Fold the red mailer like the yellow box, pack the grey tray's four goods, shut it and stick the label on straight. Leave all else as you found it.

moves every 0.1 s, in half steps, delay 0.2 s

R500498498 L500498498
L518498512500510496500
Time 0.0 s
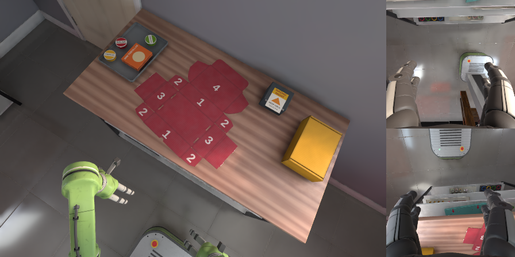C572 R528699208500600500417500555126t518426647i518574647m482574647r482426647e526664136 L443702260500600500583500445127t518574647i518426647m482426647r482574647e443664187

L546498533499524492500
L566498544499534488500
L568500542498538486500
R502500498 L567500536498538486500
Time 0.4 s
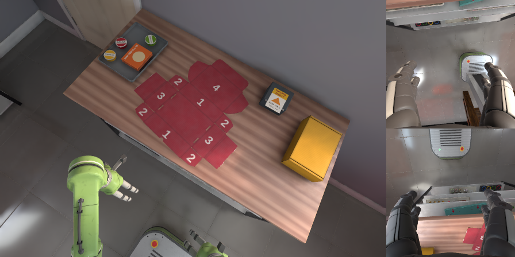C572 R528698208500600500417500555126t518426647i518574647m482574647r482426647e526663136 L451702266504600498575496434127t518574647i518426647m482426647r482574647e444663193

L566498530500538486500
L566496528500538486500
L568496526500538484500e515488538
L567498524500538484500e517486538
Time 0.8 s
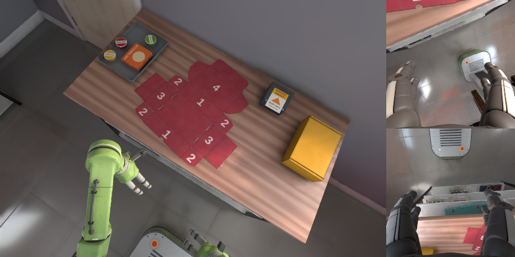C572 R529699208500600500417500555126t518426647i518574647m482574647r482426647e526663136 L465703273513599494553488416127t518574647i518426647m482426647r482574647e447662203

L565500522502536484500e517490536
L567500520502536484500e519496538
L567498520502536484500
L569498518502536484500
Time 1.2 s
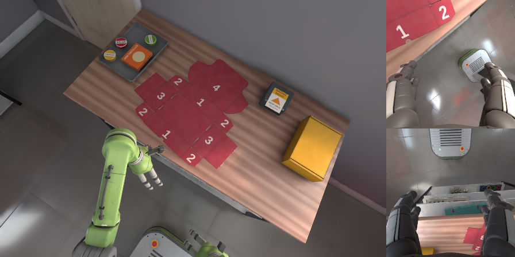C572 R529699208500600500417500555126t518426647i518574647m482574647r482426647e526663136 L480703278522597489527483405127t518574647i518426647m482426647r482574647e451659211

L569496518502536482500
L568498516502536482500
L570498516502536482500
L572498513504536481500
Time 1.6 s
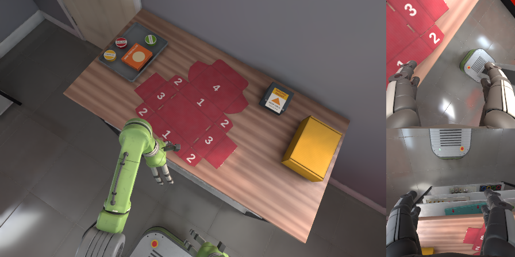C572 R529698208500600500417500555126t518426647i518574647m482574647r482426647e526663136 L494703282530594482499482402127t518574647i518426647m482426647r482574647e456657219

L572498513504536481500
L572498511504534479500
L572498511504534479500
L574498511504534479500
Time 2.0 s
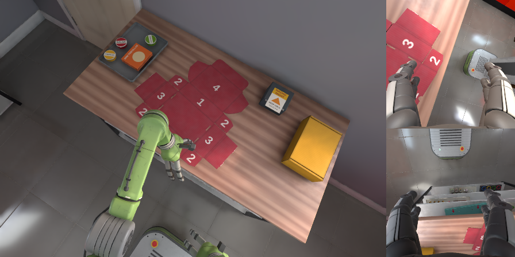C572 R529698208500600500417500555126t518426647i518574647m482574647r482426647e526663136 L510703285536590475471485405127t518574647i518426647m482426647r482574647e462655228

L574498511504534479500
L555498505504524483500
L526498501
hold
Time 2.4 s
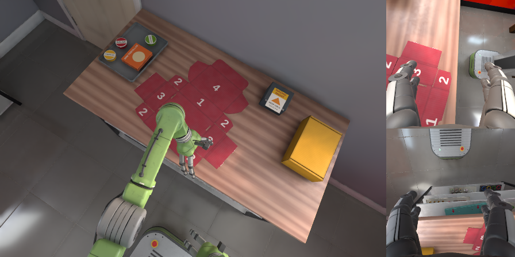C572 R529699208500600500417500555126t518426647i518574647m482574647r482426647e526663136 L524703287541585467449492415127t518574647i518426647m482426647r482574647e469650236

hold
hold
hold
hold
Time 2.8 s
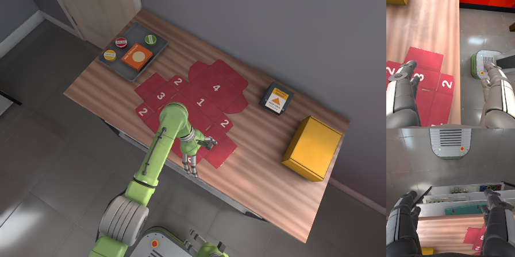C572 R528698208500600500417500555126t518426647i518574647m482574647r482426647e526663136 L525702287542585467448493415127t518574647i518426647m482426647r482574647e469651236

hold
L500498496
hold
hold
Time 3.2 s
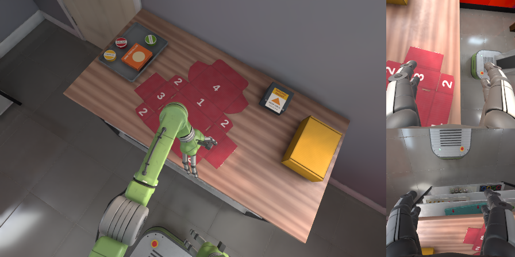C572 R529699208500600500417500555126t518426647i518574647m482574647r482426647e526663136 L525703287542585467448493415127t518574647i518426647m482426647r482574647e469651236

hold
hold
R502500498
R508502499501498496500
R518504500501498492500
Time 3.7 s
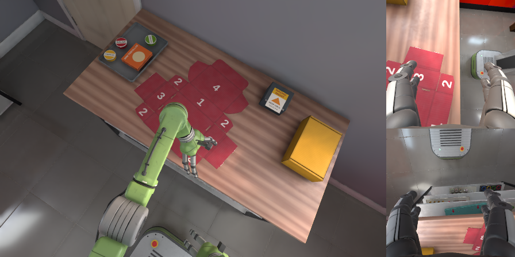C572 R529699208500600500417500555126t518426647i518574647m482574647r482426647e526663136 L525703287542585468448493415127t518574647i518426647m482426647r482574647e469651236

R528504501501496490500
R536506502500496486500
R547508502500494482500
R555508503501492478500e502502504
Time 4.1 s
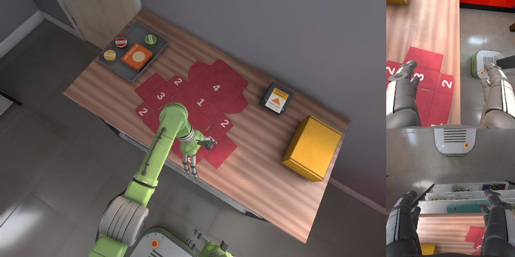C572 R534700208507600500415506553126t518426647i518574647m482574647r482426647e526664136 L525703287542585468448493415127t518574647i518426647m482426647r482574647e469651236

R563506504501490476500e502498500 Le500504502
R571506503501490472500
R579504506500488468500
R586498510500486464500e505508505
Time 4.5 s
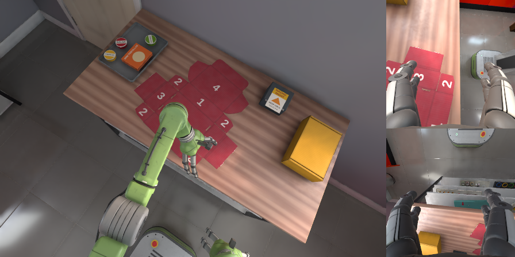C572 R548702210524597501414521547126t518426647i518574647m482574647r482426647e527665136 L525703287542585467448493415127t518574647i518426647m482426647r482574647e469652236

R590496509497484462500e504504501
R594490511497482460500e504506501
R598484514497480456500e504510501
R599478516496478454500e504508500
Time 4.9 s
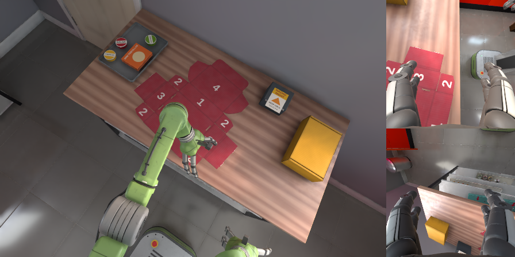C572 R567701212548588503418543537126t518426647i518574647m482574647r482426647e528666136 L525703287542585468448493415127t518574647i518426647m482426647r482574647e469651236

R599472520494476452500e506508501
R595468523492474451500e506510501
R592462527489472447500e506512501
R585456534489468447500e506514499 Le502496502
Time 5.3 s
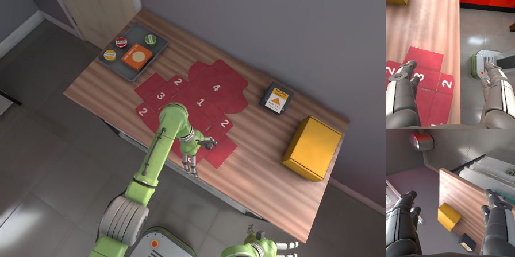C572 R588695217572568509431570521126t518426647i518574647m482574647r482426647e529668136 L525703287542585468448493415127t518574647i518426647m482426647r482574647e469652236

R577454539487466447500e506512499
R566454542485464445500
R554454548483462446500
R541458553481458446500 L500498496
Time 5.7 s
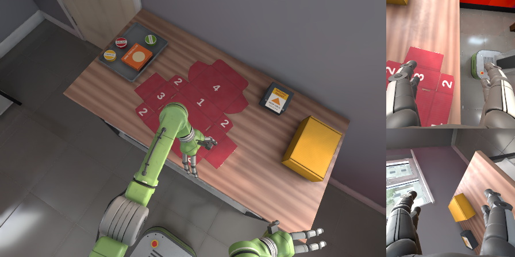C572 R605685225589540522459591500126t518426647i518574647m482574647r482426647e530670137 L525703287542585468448493415127t518574647i518426647m482426647r482574647e469651236

R529464559477456446500
R516474563475454447500e508510499
R500484564474452449500
R486496564474450451500
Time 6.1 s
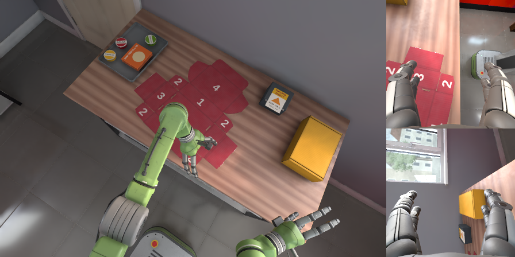C572 R612677238588512545499597477126t518426647i518574647m482574647r482426647e532673136 L525703287542585468448493415127t518574647i518426647m482426647r482574647e469651235

R471512562470448453500
R461526559468446456500
R452538552469444458500
R445544547469442458500
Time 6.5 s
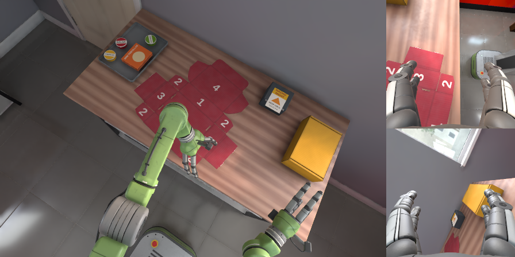C572 R607679253568498573540584464126t518426647i518574647m482574647r482426647e533675136 L525703287542585468448493415127t518574647i518426647m482426647r482574647e469651235

R444540539469444458500
R447530531471446457500
R454520520473446457500
R459516511475446457500
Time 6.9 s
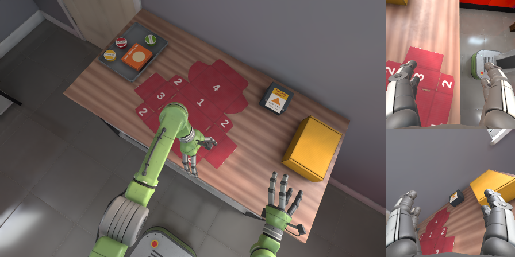C572 R595687262536501593575559470126t518426647i518574647m482574647r482426647e536677136 L525703287542585468448493415127t518574647i518426647m482426647r482574647e469651235

R462518503477446459500
R463518496477448462500e531496520
R463516490478448468500e533494524
R462512485479448476500
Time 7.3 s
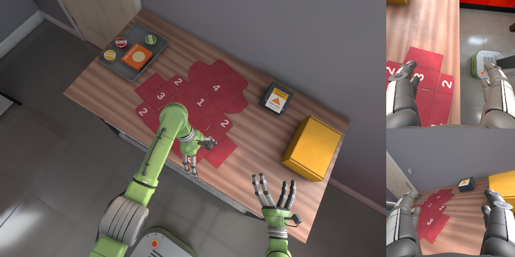C572 R586691264501513599595531495126t518426647i518574647m482574647r482426647e541676139 L525703287542585468448493415127t518574647i518426647m482426647r482574647e469651235

R465508478479450480500
R471508473479452480500
R478510464479454480500
R487510457479456480500
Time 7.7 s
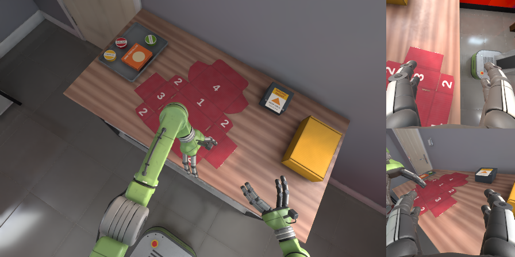C572 R578694260471529591595517525126t518426647i518574647m482574647r482426647e547672143 L525703287542585468448493415127t518574647i518426647m482426647r482574647e469652235

R494510450479458480500
R502510447479460480500
R509512444479462480500
R515510442479464480500
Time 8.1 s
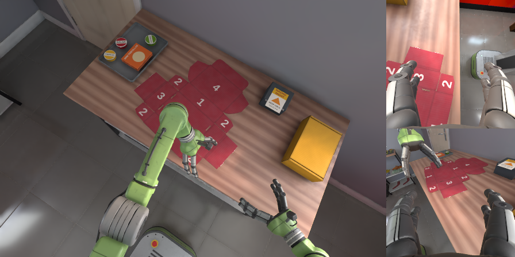C572 R576698250452546574586509550126t518426647i518574647m482574647r482426647e553667147 L525703287542585468448493415127t518574647i518426647m482426647r482574647e469652235

R521510441479468480500
R525508441481470480500
R529506442481472480500
R532504446483476480500
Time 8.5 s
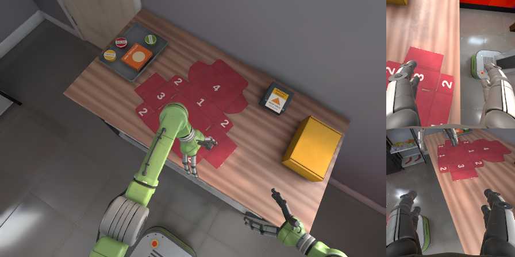C572 R580701238444562555573506568126t518426647i518574647m482574647r482426647e559662150 L525703287542585468448493415127t518574647i518426647m482426647r482574647e469652235

R532502450484478482500
R532502452484480484500
R531502456486482486500
R530500462488484485500
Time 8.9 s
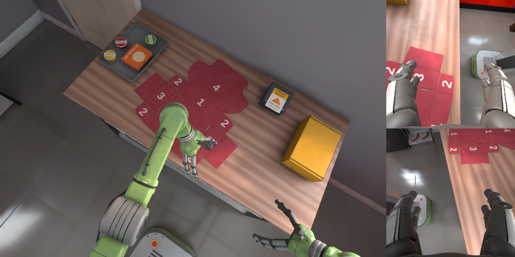C572 R587702227445575538562506578126t518426647i518574647m482574647r482426647e563656151 L525703287542585468448493415127t518574647i518426647m482426647r482574647e469652235

R528498466490486487500
R524498469493490489500
R521498473493492491500
R514498480493494493500
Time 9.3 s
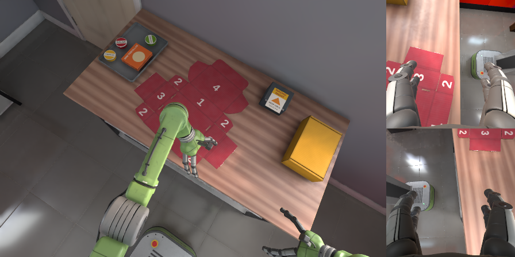C572 R593703220449582527555506583126t518426647i518574647m482574647r482426647e566653152 L525703287542585468448493415127t518574647i518426647m482426647r482574647e469652235

R510498487495494495500
R505498491
R501498496
hold
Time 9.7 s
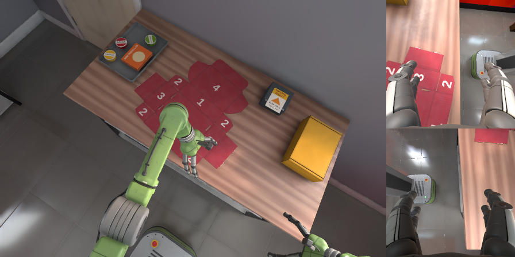C572 R596703216451584522552507585126t518426647i518574647m482574647r482426647e567651152 L525703287542585468448493415127t518574647i518426647m482426647r482574647e469652235

hold
hold
hold
R498498496
R496498497
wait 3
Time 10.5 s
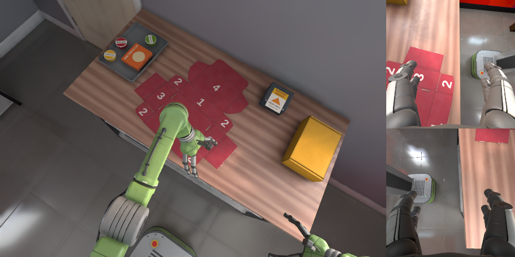C572 R596703216451584522552507585126t518426647i518574647m482574647r482426647e567652152 L525703287542585468448493415127t518574647i518426647m482426647r482574647e469652235

B501502500
B504507500
R498498498 B509515501
B515524501
B520534501
